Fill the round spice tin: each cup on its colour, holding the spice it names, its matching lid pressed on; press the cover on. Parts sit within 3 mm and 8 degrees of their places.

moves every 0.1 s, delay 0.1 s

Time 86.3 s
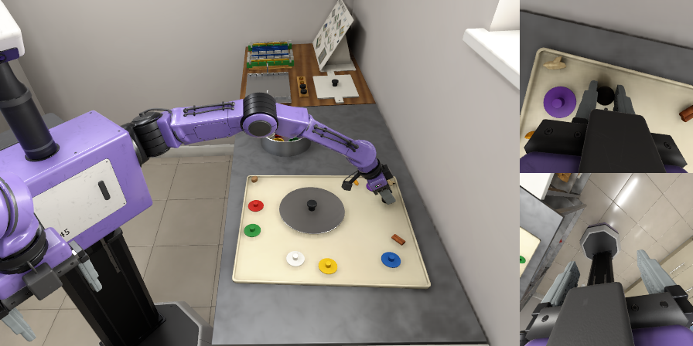C539 R418622322500600500432500426094e336577305 L594706459553585500499500400029e494616447

L494452507500503500500
L486447516500506500500
L474457530500511500500
L464473542500516501500
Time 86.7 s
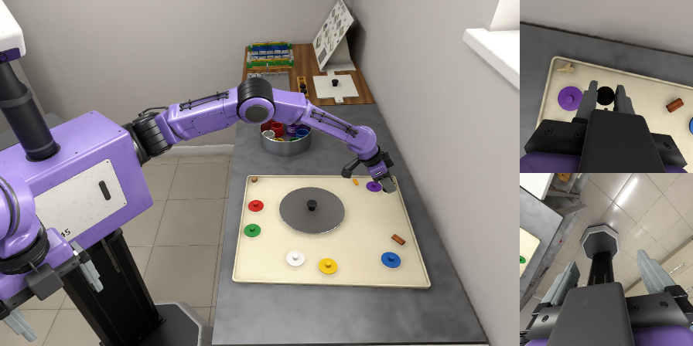C539 R418622322500600500432500426094e336577305 L592692461553585498496501400029e491604449

L457490549500519501500
L455498551500520501500e471481565
L454502550499520501500e470490560
L454502550500520501500e473495549
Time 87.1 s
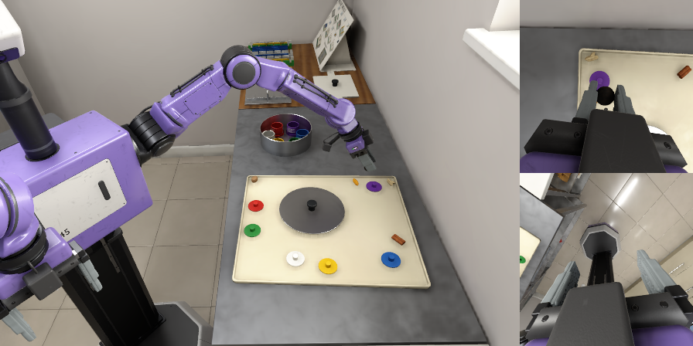C539 R418622323500600500432500426094e336577305 L578685478552585488476501403029e481591470

L453503549500521501500e477497537
L453502550500521501500e482498526
L453502551500521500500e486500519
L454501552500520500500e491503514
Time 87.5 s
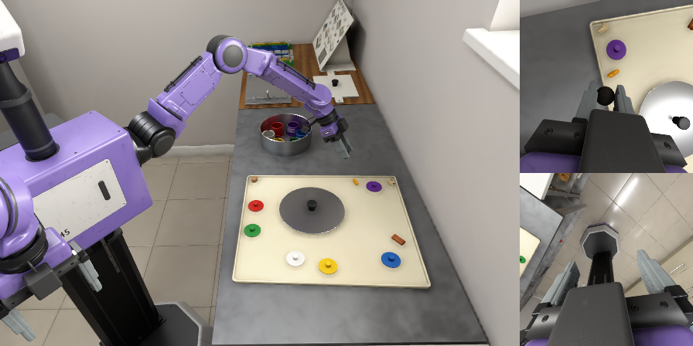C539 R418622322500600500432500426094e336577305 L562685495547585475452500412029e473589485

L454500552500520500500e496506511
L453500552500520500500e500511511
L453500552500521500500e503516511
L453501551500520500500e505521511
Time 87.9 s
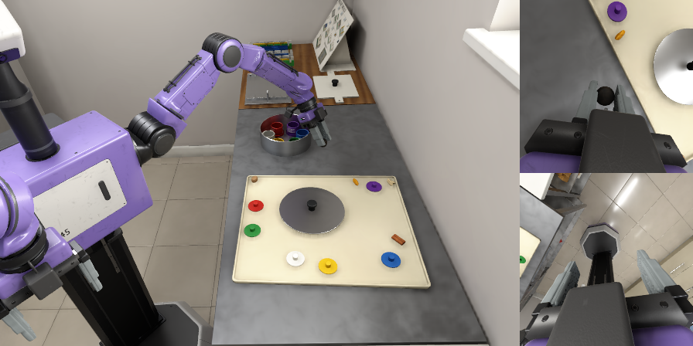C539 R418622322500600500432500426094e336577305 L546685513539585464432500426029e470591489

L457500548500519500500e507525510
L461501543500517500500e507528510
L470500533501513501500e506524508
L480500522501509501500e504518505
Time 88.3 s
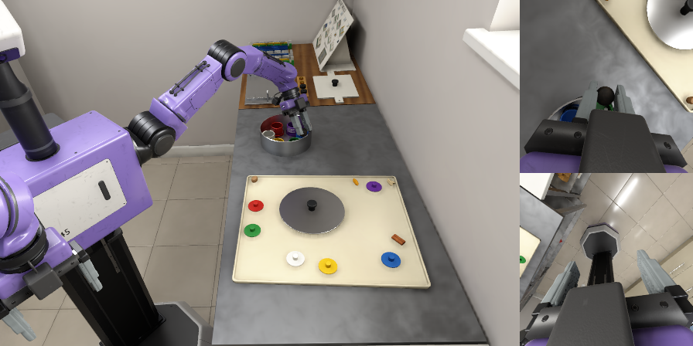C539 R418622323500600500432500426094e336577305 L530686530530584456417500444029e472599493

L489500511e503510503
L495500504500502500500e502505501
hold
L500500500
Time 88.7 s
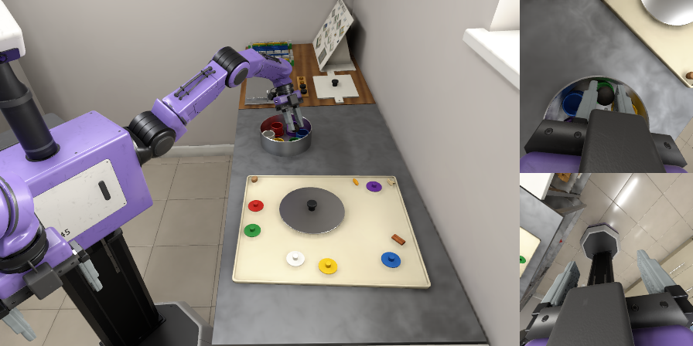C539 R418622322500600500432500426094e336577305 L525686536526585454413500451029e473604495

hold
L500502500
L500511500
L500522500e506516501
L500529500e508521500
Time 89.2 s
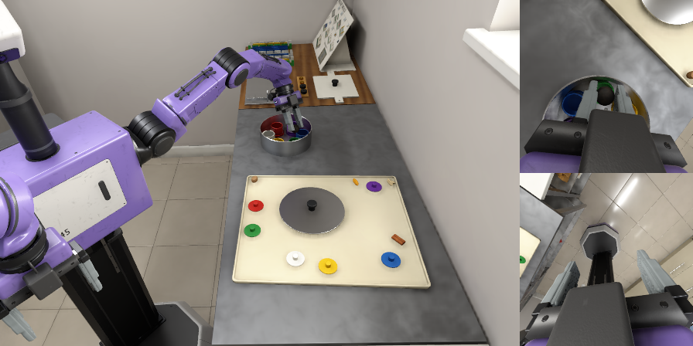C539 R418622322500600500432500426094e336577305 L525687536526585454413500451029e473605495

L500530501e507522500
L500523500
L500515500
L499507500
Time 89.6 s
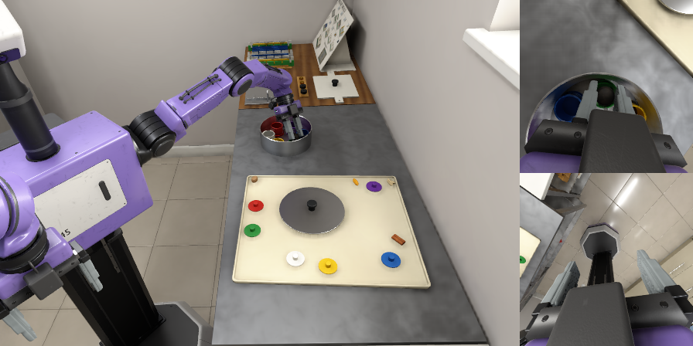C539 R418622322500600500432500426094e336578305 L525697536526585454413499451029e476612495

L499503500
hold
hold
hold
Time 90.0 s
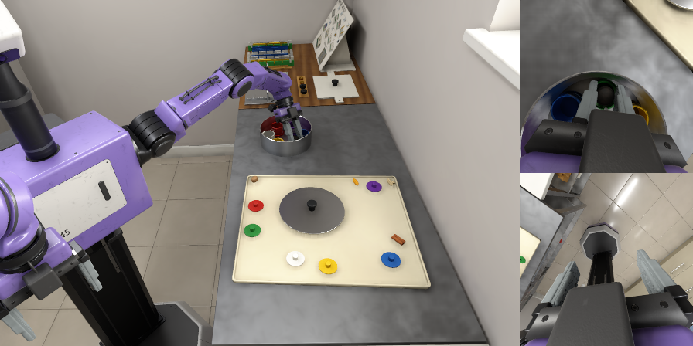C539 R418622322500600500432500426094e336578305 L525699536526585454413500451029e476613496

L500499500500500500510
L500499500500500500509
hold
hold
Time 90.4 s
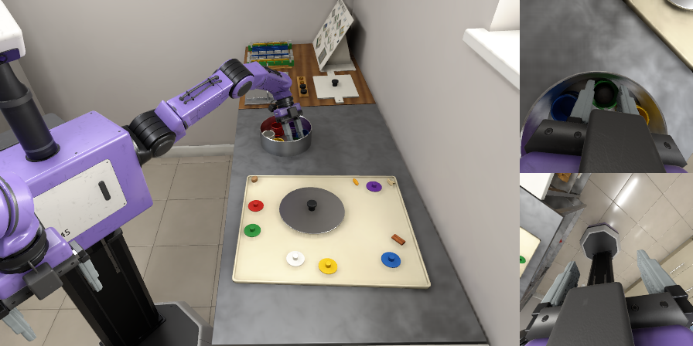C539 R418622322500600500432500426094e336578305 L525699536526585454413500451038e476613496

L500497500
L500483500
L502467498
L511463487504502501500
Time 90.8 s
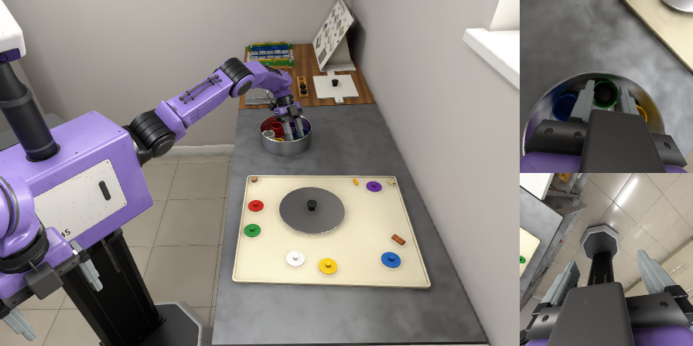C539 R418622323500600500432500426094e336578305 L525696536526585454413500451038e476612495

L521471473508504502500
L532487460511505503500
L538500455512506503489e520485456
L540509453513506503500
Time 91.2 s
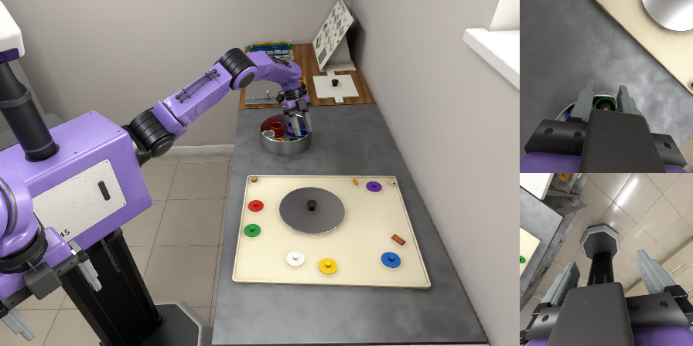C539 R418622322500600500432500426094e336578305 L533687527522590461411503454038e479602486

L540512453514507503500
L539513453514507503500
L539513453514507502500e517509456
L540513454514506501500e515513457
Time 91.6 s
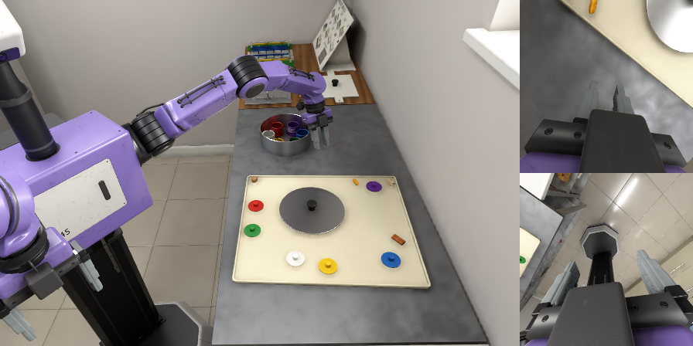C539 R418622322500600500432500426094e336577305 L547691510516596476407506463027e486601470

L540514454514506501500e514518457
L540514454514507500500e512521460
L539514455513507500500e511526465
L534513460512506500500e508526471
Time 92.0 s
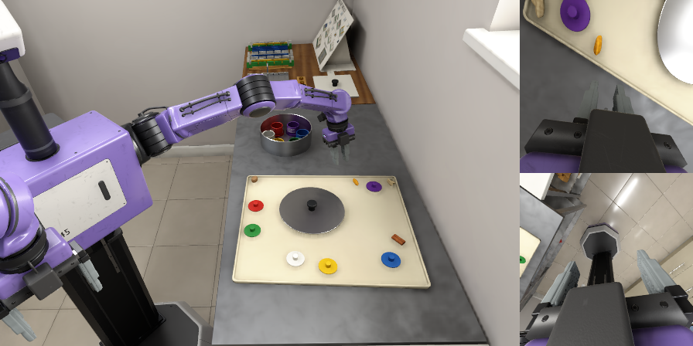C539 R418622322500600500432500426094e336577305 L561696494513599491405511472027e491606455

L528510467510505499500e506523478
L520507477507504499500e503517485
L513504485504503499500
hold
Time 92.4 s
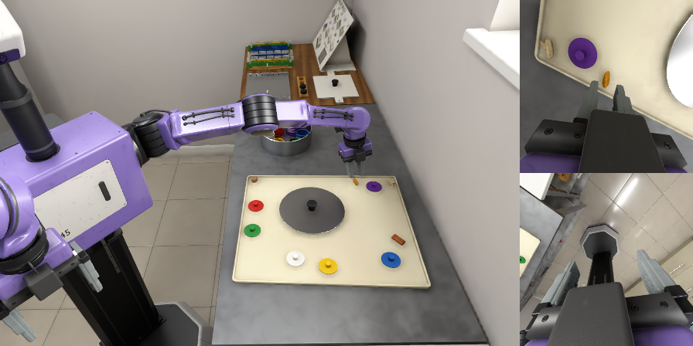C539 R418622322500600500432500426094e336578305 L571700483513599502403513479027e493615447

hold
hold
L501511500
L502522500
L502526501
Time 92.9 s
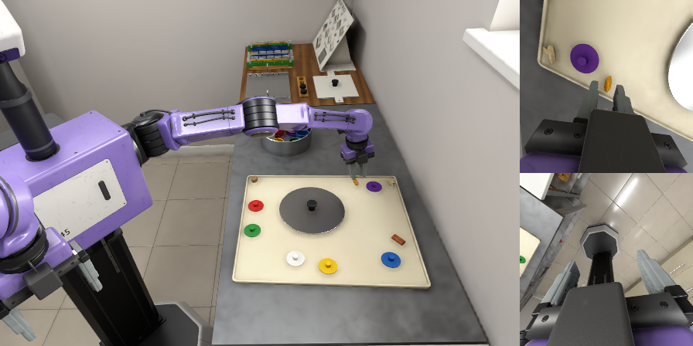C539 R418622322500600500432500426094e336577305 L572701482514599503403514480027e494617446

L501520501
L500511500
L499505500500500500473
hold
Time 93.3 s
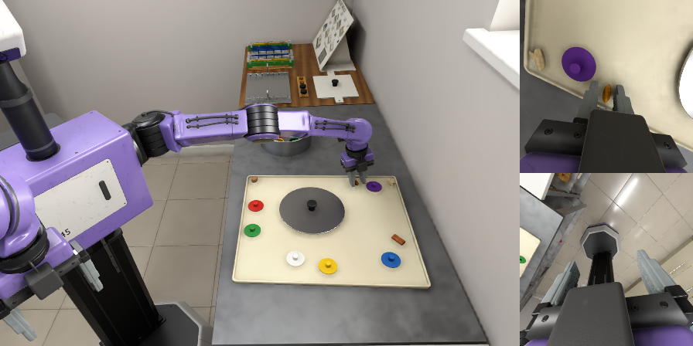C539 R418622323500600500432500426094e336577305 L573708482513599503403514480027e494622448

L500501500
L500503500
hold
hold
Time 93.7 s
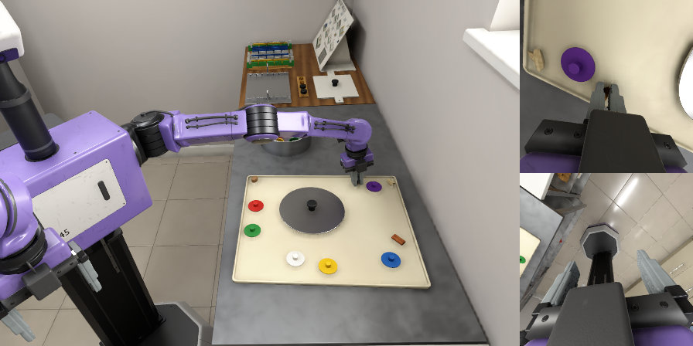C539 R418622322500600500432500426094e336577305 L572708482514599503403514480011e494623448

hold
hold
L500488500
L499472501
L495455505500497500500e496468492
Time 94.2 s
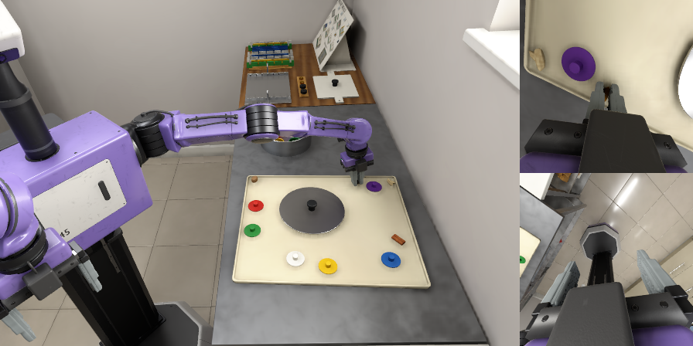C539 R418622322500600500432500426094e336577305 L573707482514599503403514480011e494622448

L486448512500494501500e493463491
L472456523500489502500
L460471534499484503500
L453487542499480503500
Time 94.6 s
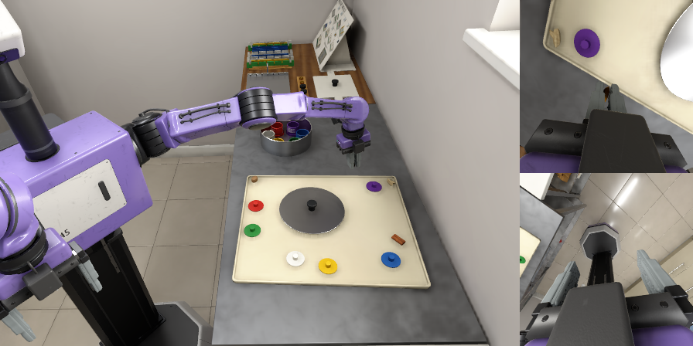C539 R418622322500600500432500426094e336577305 L567690487513599504405513472011e492609445

L450495545499479504500e493480504
L449499545499479504500e495486506
L448500545499479504500e496489509
L448500544498478503500e496490513
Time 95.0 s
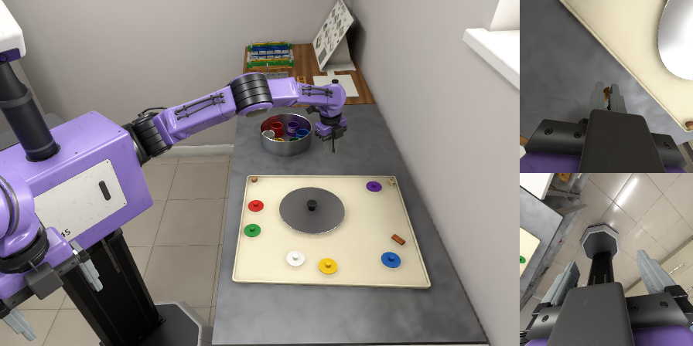C539 R418622323500600500432500426094e336578305 L549688502508600504415509449011e489601446

L448500545498478503500e497492517
L449500544498478503500e497494519
L449500544498479503500e497495522
L449501544498479503500e497498524
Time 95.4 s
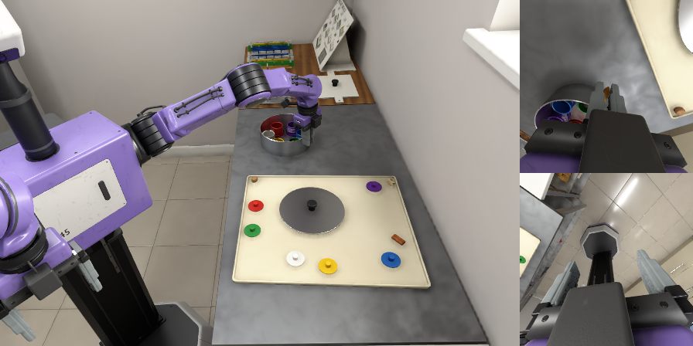C539 R418622322500600500432500426094e336577305 L531688518504600503431505427011e488597451

L450500542498480502500e496498526
L456500537498482502500e496500525
L464500531498485501500e497502522
L474500522499489501500
